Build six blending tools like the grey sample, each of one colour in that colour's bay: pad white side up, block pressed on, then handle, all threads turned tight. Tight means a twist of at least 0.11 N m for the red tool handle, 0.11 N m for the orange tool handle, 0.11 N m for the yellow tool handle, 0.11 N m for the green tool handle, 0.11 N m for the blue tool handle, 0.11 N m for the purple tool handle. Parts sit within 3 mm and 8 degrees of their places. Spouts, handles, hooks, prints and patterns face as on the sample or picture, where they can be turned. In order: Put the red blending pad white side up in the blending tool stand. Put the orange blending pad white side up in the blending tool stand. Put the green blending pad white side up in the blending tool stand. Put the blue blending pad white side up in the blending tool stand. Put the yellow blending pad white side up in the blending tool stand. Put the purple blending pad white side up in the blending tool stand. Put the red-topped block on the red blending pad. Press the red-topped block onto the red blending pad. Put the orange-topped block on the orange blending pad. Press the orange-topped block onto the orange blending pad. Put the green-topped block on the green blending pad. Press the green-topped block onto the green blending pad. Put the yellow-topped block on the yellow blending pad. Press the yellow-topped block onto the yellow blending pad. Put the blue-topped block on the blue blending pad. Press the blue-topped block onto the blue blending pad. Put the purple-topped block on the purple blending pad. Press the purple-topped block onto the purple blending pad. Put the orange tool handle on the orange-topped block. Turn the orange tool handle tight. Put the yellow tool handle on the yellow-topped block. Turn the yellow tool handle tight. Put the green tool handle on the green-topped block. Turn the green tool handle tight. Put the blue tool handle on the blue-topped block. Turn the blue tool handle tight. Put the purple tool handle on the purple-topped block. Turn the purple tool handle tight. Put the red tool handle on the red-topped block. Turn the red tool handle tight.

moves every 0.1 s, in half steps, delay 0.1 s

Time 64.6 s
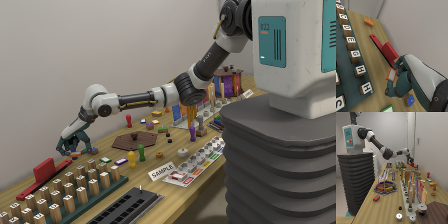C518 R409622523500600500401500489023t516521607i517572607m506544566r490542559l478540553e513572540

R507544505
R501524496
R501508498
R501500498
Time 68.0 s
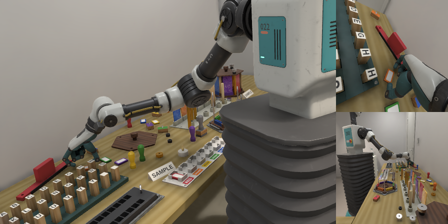C518 R410628525499600500401499486030t515515607i516578608m506544568r490542560l478540554e515573539

Rm500500505r500500502
Rr500500502l500500502
R501496498m500500502r500500502
Rr500500502
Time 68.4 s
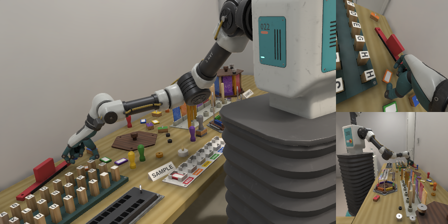C518 R410627525500600500401500486031t516515608i516578608m506544574r490542563l478540558e515573539

Rr500500502l501500501
R503480499500504500500t501505499i501495500r500499503l501499502
R503452499502512501500
R501442498504528499500
R501456496504550499500t500501499
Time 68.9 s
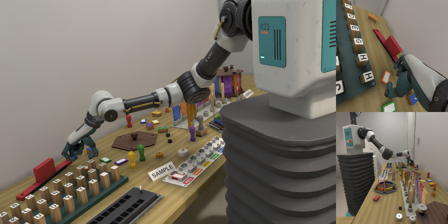C518 R411621525499600501400499492025t517519607i517574608m506544574r490541566l478539560e514571541

R502474494504564499500t500503499i500498499m500500498r500500498l501500498
R502484494507568498500t500499500i500499500m500499500r500499500l501500500
R501490496507570498500t500501500i500497499m500500498r500500498l500500498
R501494496508570496500t500499500i500499500m500500501r500500501l500500501
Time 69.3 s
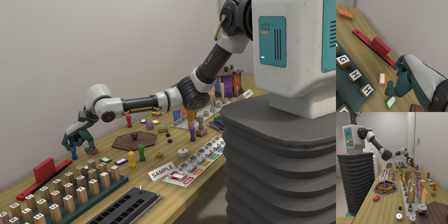C518 R411616525501600504405500531022t517521606i517573607m506544573r490540565l479539559e513577533

R503494497506570496500t500501500i500501500
R503494497506568496500
R503496497506570494500
R501498496505570493500
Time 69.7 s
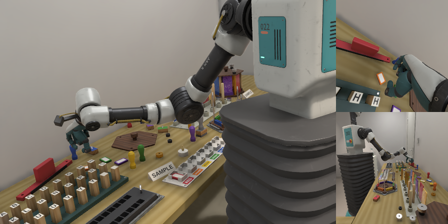C518 R411616525506600506437500577022t517521606i517573607m506544574r490540566l479539560e502580511

R501508496503566492500
R503524499502562494500
R503536497504548495500
R503540499503524499500
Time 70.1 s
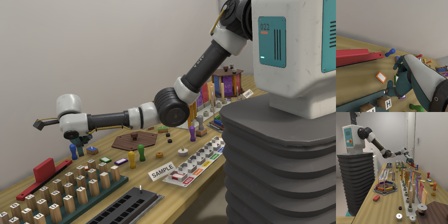C518 R411619524513599503479500598022t517521606i517573607m506544574r490540566l479539560e491573499

R503532499500506500500
R504518499
hold
hold
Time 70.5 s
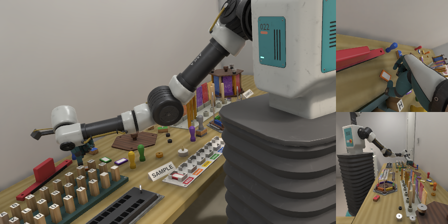C518 R411625524514599502485500599022t517521606i517573607m506544574r490540566l479539560e490573498

hold
R502508501
R502520501
R500526500
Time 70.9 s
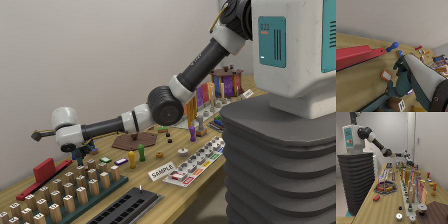C518 R411628524514599502485500599022t517521606i517573607m506544574r490540566l479539560e490573497

R501524498
R503524499
R503520499
R502510501
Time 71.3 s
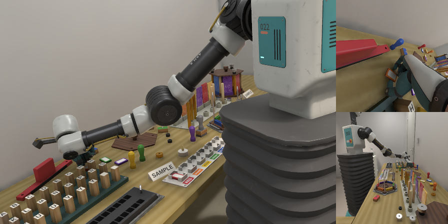C518 R411634524514599502484500599022t517521606i517573607m506544574r490540566l479539560e489572495

hold
R504498499500498500500i500500501
hold
hold
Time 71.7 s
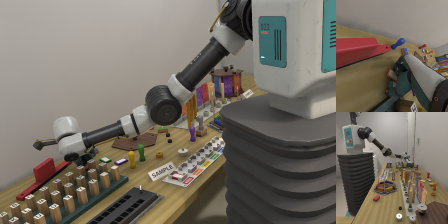C518 R411634524514599502484500599022t517521606i517573607m506544574r490540566l479539560e489572495

Rt501505500i500496501
hold
Ri500496501
Rt500502500i500496501
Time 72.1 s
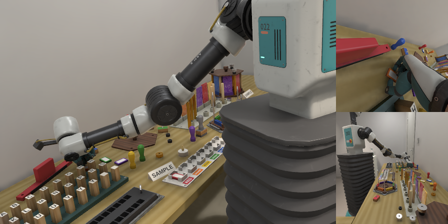C518 R411634524514599503484500599016t517526606i517569607m506544574r490540566l479539560e489572495

Ri501496500
Rt500501500i501495500
Rt500499500i500500501
Rt500501499i500499499m500500499r500500499l500500499
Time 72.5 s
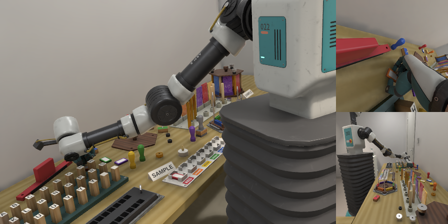C518 R411634524514599502484500599014t517526606i518566607m506544574r490540566l479539560e489572495

Rt500502499m500500497r500500497l500500497
Rt500503499i500497499l501500497
Ri500497500m500500497r500500497
Rm500500497r500500497l501501498
Rm500500497l500500498
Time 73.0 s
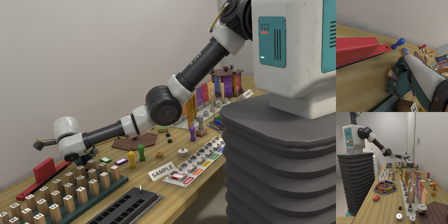C518 R411634524514599502484500599012t517527606i518566607m506544570r490540563l479539557e489572495

R503494499t500502500i500497500m500500497r500501498l500500498
R504474499r500501498l500501498
R504450499
R508422496500496500500t501503499i501496499r500501499
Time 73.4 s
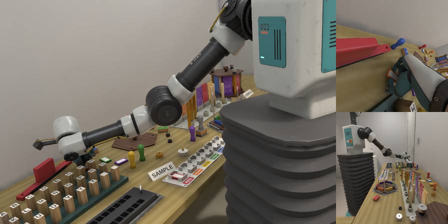C518 R411631524514599502484500599012t517528606i517565607m506544567r490541560l479540554e490573497

R514408490500488500500
R527426478500470500500
R541456468500452500500
R553476459500442500500
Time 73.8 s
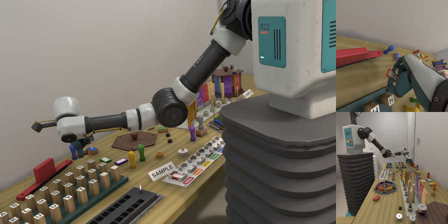C518 R415616521513599504469500595011t518528606i518565608m506544567r490542559l479541553e499580503

R558482457500436500500
R559484453500434500500
R559484453500434500500
R559484453498434499500
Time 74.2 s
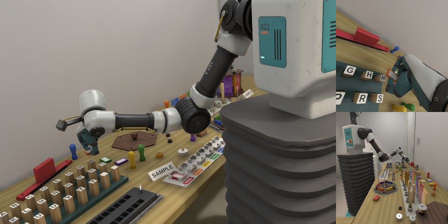C518 R426613512509599510430499571011t518528606i518565608m506544567r490542559l479541553e516588511

R559486455498434499500
R553486457498438499500
R545488463500448500500
R530492475500466500500
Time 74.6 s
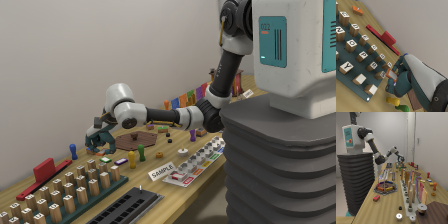C518 R437610503504599513405500532011t518528606i518565608m506544567r490542559l479541553e529590519

R513496488500486500500
hold
R499496497498500499500
hold
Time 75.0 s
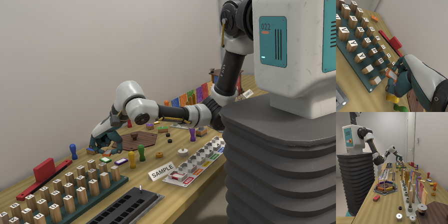C518 R440610501503599514402499522011t518528606i518565608m506544567r490542559l479541553e531590520

hold
hold
R501498498 B496499500
B486497500
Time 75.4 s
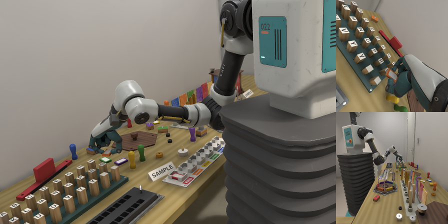C518 R440610501503599513402500522011t518528606i518565608m506544567r490542559l479541553e531590521

B472493500
B459490500
B451487500
B446486500
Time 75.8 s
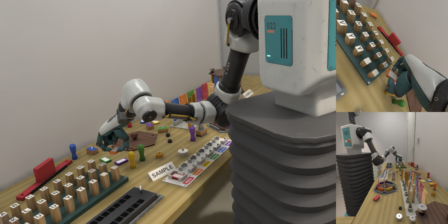C518 R450610509503599513402500522011t518528606i518565608m506544567r490542559l479541553e544589533

B446487500
B450488500
B459490500
B472492500
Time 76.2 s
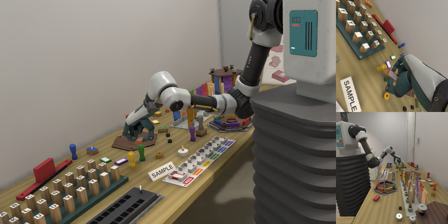C518 R468610524503599513402500522011t518528606i518565608m506544567r490542559l479541553e560590545

B485496500
hold
hold
hold
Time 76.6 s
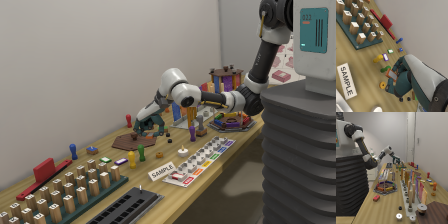C518 R472610528503599513402500522011t518528606i518565608m506544567r490542559l479541553e563590546

hold
hold
hold
hold
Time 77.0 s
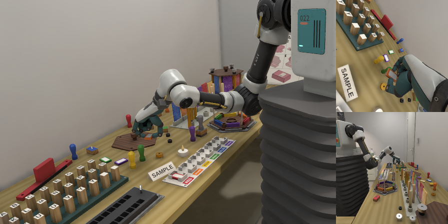C518 R472610528503599513402500522011t518528606i518565608m506544567r490542559l479541553e563590548

hold
R502498494500496500500
R516502485500482500500
R535506474500464500500
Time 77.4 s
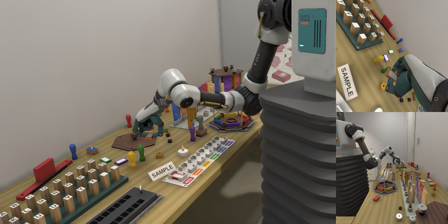C518 R472610527502599513402500519011t518528606i518565608m506544567r490542559l479541553e565590549

R551510465500446500500
R560512458500434500500
R562512452500430500500
R562514450500428500500
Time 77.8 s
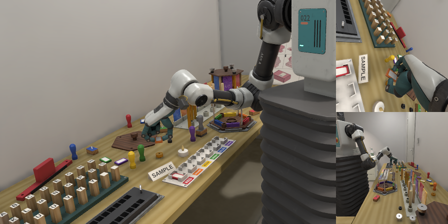C518 R483613520497599514402500479011t518528606i518565608m506544567r490542559l479541553e576587557

R562516452500430500500
R562520452500430500500
R559530453498430499500
R553540457498438499500
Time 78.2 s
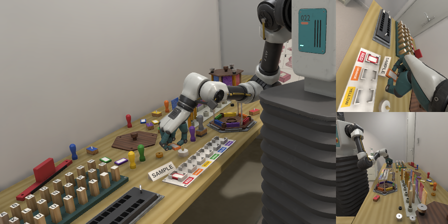C518 R494616511491599512421500439011t518528606i518565608m506544567r490542559l479541553e582584563

R533546472499460497500
R514544486501482498500
R502530494
hold
